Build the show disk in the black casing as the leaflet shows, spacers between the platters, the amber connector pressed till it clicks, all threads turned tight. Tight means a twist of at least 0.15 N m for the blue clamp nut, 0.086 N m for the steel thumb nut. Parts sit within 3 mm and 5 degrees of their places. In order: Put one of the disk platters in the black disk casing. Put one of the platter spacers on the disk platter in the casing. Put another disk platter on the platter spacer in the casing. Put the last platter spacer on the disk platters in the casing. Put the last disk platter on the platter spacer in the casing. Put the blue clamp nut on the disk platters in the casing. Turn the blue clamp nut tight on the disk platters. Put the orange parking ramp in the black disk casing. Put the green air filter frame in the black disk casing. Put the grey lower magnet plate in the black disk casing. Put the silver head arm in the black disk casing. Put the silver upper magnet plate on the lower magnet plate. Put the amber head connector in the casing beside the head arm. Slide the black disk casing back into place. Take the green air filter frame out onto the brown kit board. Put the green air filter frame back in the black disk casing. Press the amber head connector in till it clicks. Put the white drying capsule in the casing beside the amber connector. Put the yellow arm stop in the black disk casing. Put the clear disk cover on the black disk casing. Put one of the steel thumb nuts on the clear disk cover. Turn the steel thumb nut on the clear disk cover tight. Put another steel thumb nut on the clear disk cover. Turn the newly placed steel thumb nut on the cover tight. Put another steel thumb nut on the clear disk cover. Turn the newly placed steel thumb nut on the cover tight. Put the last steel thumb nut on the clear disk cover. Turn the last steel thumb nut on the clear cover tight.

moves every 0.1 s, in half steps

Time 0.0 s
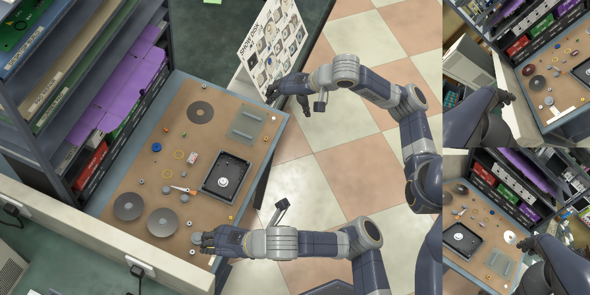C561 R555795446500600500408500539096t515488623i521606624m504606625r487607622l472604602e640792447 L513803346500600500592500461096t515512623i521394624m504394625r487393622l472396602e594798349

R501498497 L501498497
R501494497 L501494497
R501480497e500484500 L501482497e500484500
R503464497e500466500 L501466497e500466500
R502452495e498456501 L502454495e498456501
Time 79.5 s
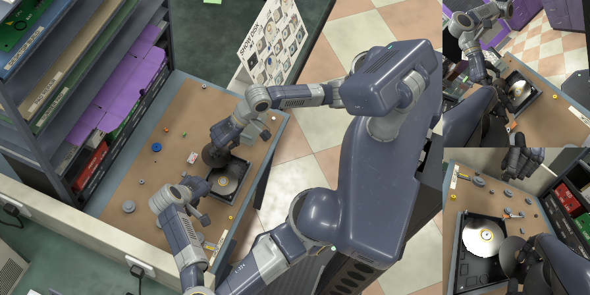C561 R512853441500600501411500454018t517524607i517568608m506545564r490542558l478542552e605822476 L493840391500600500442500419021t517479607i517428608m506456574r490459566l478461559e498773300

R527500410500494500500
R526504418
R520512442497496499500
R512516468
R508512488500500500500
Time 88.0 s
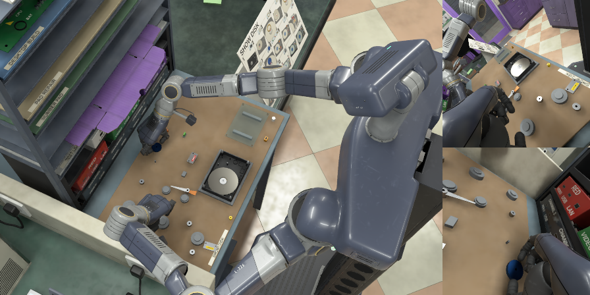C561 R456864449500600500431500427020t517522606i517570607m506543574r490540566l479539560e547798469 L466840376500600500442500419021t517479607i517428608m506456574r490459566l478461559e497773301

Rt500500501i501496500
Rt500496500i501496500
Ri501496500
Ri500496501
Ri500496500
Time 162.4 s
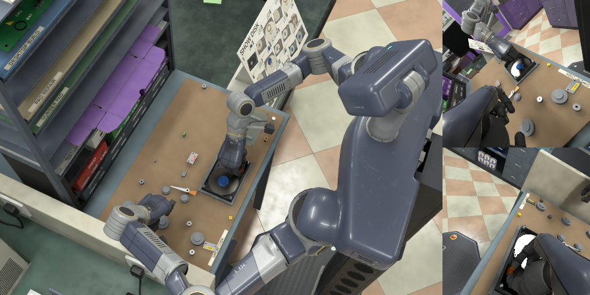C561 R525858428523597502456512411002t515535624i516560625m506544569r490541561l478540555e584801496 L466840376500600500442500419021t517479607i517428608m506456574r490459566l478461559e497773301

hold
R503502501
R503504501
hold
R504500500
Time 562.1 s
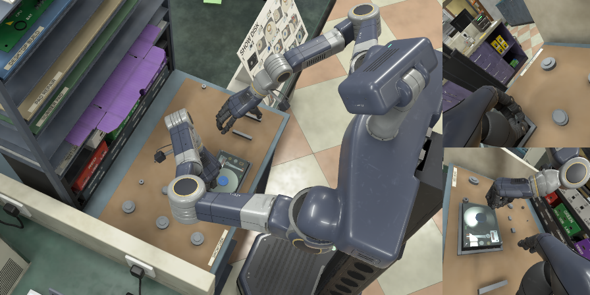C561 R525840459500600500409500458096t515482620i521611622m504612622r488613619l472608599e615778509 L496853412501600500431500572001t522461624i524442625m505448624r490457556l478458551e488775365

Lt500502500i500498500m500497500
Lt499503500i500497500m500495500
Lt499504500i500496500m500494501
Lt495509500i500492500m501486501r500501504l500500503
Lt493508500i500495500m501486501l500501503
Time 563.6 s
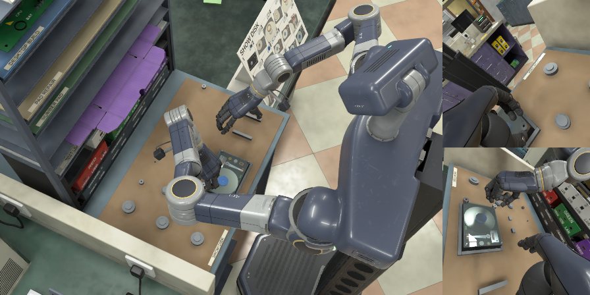C561 R525840459500600500409500458096t515482620i521611622m504612622r488613619l472608599e615778509 L496848412500600500431500572024t515473624i524434625m507434625r490460566l478460559e487773363

hold
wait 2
Ri501504498
Rt500501501i501501500m500499501r500492502
Rt500503502i502498501m501497502r500459498l501481508
Rt500505503i502496502m502495503r501432473l505447501
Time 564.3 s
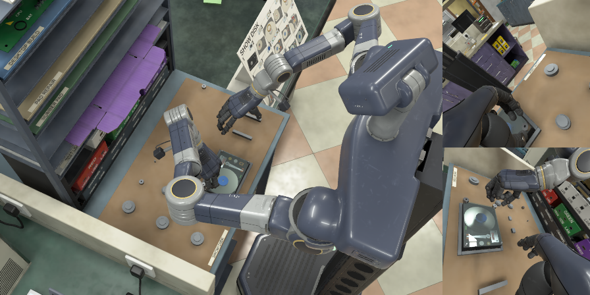C561 R525840459500600500409500458096t515484621i522610623m504611623r488586620l473598605e615778509 L496847412500600500431500572024t515473624i524434625m507434625r490460566l479461560e487772363

Ri502495502m502495502r502440454l507432475
Rr501470452l506452455
Rl502483461
Rr501499493l500500481
Rr501500498
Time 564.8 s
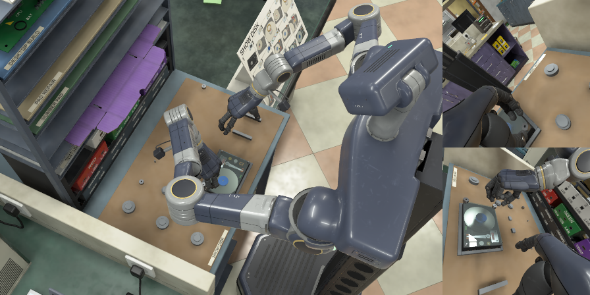C561 R525840459500600500409500458096t515488623i523604625m506607625r490539569l478539562e615778509 L496847412500600500431500572024t515473624i524434625m507434625r490460566l479461560e487772363

Rt500505501i500499500m500497500r501500498l500500497
R498500505500498500500t500515501i500490500m500489500r500501497 L501492493501488502500
R491502515500494500500t500516501i500489500m500487500 L500482487501474502500
R487502519500492500500t500513500m500487500 L498482477500454500500e488498450
R487500519500492500500t500513500i500491499m500487500 L497488469500434500500e487500429
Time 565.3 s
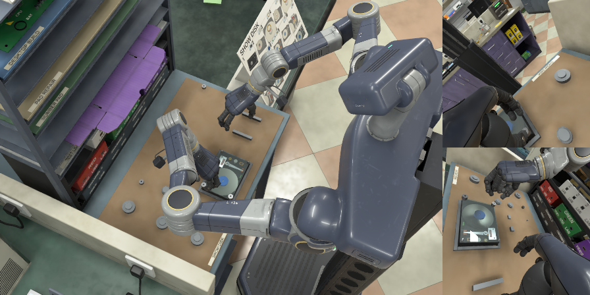C561 R523840462500600499411500454072t515505624i523592625m506592625r490540566l478539559e614776510 L495844409500600500414500551024t515473624i524434625m507434625r490460566l479461560e485772356

R484502527500490500500t500514500i500488500m500487501 L497490464500424500500e491506409
R478504539500488500500t500515500i500488500m500488500 L497490464502422499500e498510400
R476504544501486502500t500512500i500488500m500488500 L497492466502422499500e506512398
R476504544501484502500t500509500i500488500m500488500 L497492466500422500500e514510397
R474504545500484500500t500507500i500488500m500488500 L497492466500422500500e521506398
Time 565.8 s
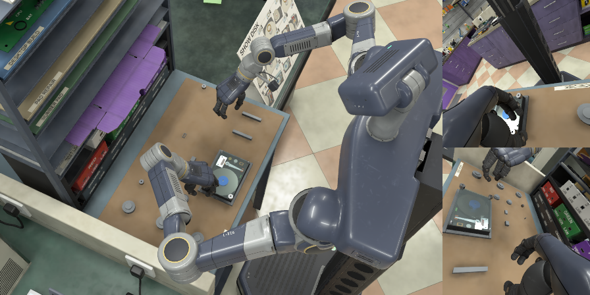C561 R516842474500600499418500443034t515524624i523572625m506572625r490540566l478539559e611776510 L494842400499600500402499479024t515473624i524434625m507434625r490460566l479461560e486774329

R473504547500484500500t500501500i500499500m500499500r500500499 L497492466500422500500e530506398
R473504547500484500500t500498500i500499500m500499500 L497492466500424500500e538506401
R473504547502484499500t500499500i500499500m500499500 L498492468500426500500e541498408
R472506548503484501500t500504499i500496499m500496499r500500499l501501499 L498492472502438499500e537492428
R472506550501484502500t500501500i500499500m500499500r500500501l501500500 L500494480502454499500e529492449
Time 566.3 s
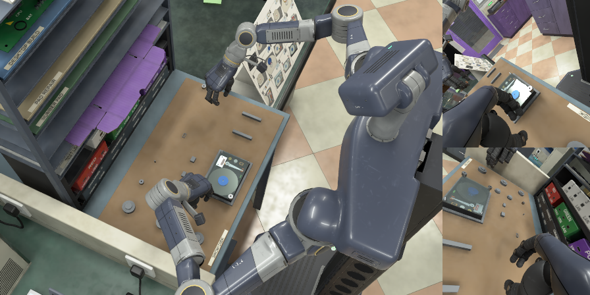C561 R509843486500600500426500432029t515525624i523568625m506568625r490540565l478539559e602780510 L493840392500600500433500426024t515473624i524434625m507434625r490460566l479461560e496773304

R474504549500484500500t500502500i500499500m500499500 L501498488500474500500e518498472
R472504550500484500500t500502500i500499500m500499500r500500499l500500499 Le506502493
R474506549500484500500t500499500i500501500m500501500r500501500l500500501
R475506547502484499500t500504500i500498500m500498500r500500499l500500499
R475506542503484501500t500499500i500501500m500501500r500500501l500500501
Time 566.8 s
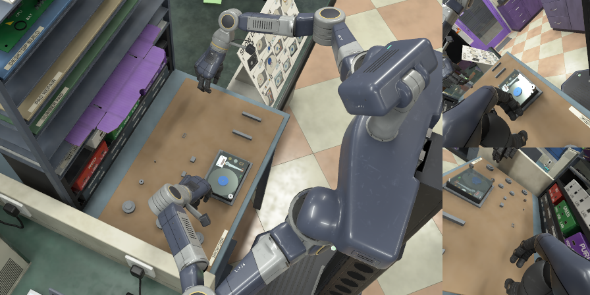C561 R500845501500600500439500421025t515527624i523567625m506567625r490540566l479539559e589781508 L493840391500600500442500419024t515473624i524434625m507434625r490460566l479461560e498773300

R477504541501486502500t500504500i500498500m500498500r500500499l500500499
R483508534500488500500t500499500m500499500r500500501l500500501
R487512524502492499500m500499500
R489516518502494499500
R492516517500494500500
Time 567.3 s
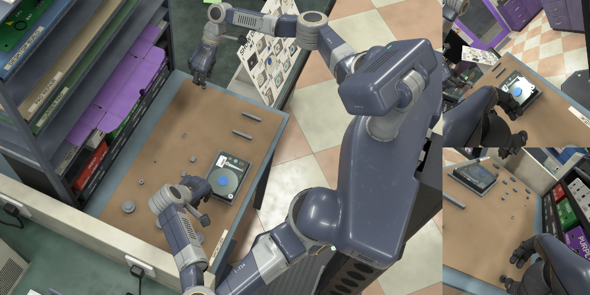C561 R495849509500600500447500415024t515527624i523566625m506566625r490540566l478539560e575781504 L493840391500600500442500419024t515473624i524434625m507434625r490460566l479461560e498773300

R496516511
R500518504
R502520499 L502498499
R502518499
R502512499
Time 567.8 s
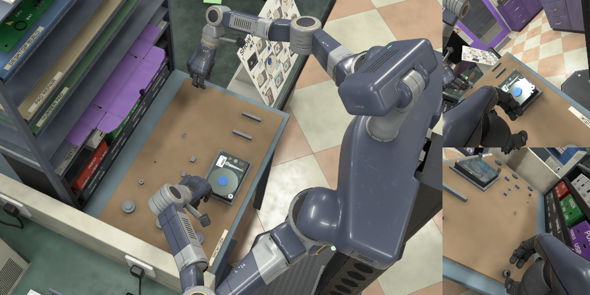C561 R495854510500600499447500415024t515527624i523566625m506566625r490540566l478539560e571783501 L493840391500600500442500419024t515473624i524434625m507434625r490460566l479461560e498773300

hold
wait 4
R504496498 L502500499
hold
hold
hold
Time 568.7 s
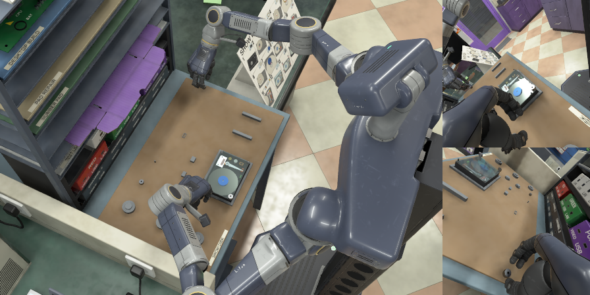C561 R495854510500600500447500415024t515527624i523566625m506566625r490540566l478539560e571783501 L493840391500600500442500419024t515473624i524434625m507434625r490460566l479461560e498773300

R501514497
R500528496
R500528496 L502500499
R501520497
hold
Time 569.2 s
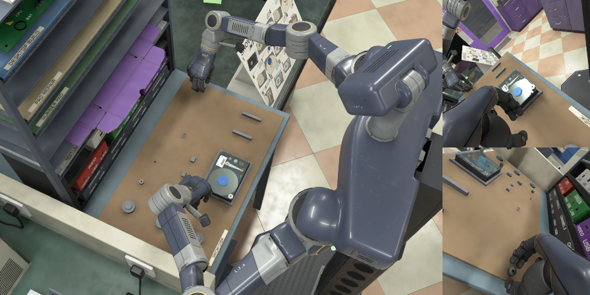C561 R494860510500600499447500415024t515527624i523566625m506566625r490540566l478539560e568786498 L493840391500600500442500419024t515473624i524434625m507434625r490460566l479461560e498773300

R503500497
hold
hold
Rt500504500i500497500m500497500
Ri500496500m500496500
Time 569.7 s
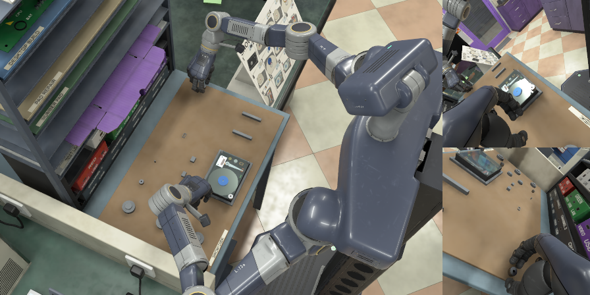C561 R494860510500600500447500415021t515529624i523565625m506565625r490540566l478539560e568786498 L493840391500600500442500419024t515473624i524434625m507434625r490460566l479461560e498773300

Rt500504500i500496500m500496500
Rt500504500i500496500m500496500
Rt500504500i500496500m500496500
Rt500504500i500496500m500496500
Rt500504500i500496500m500496500
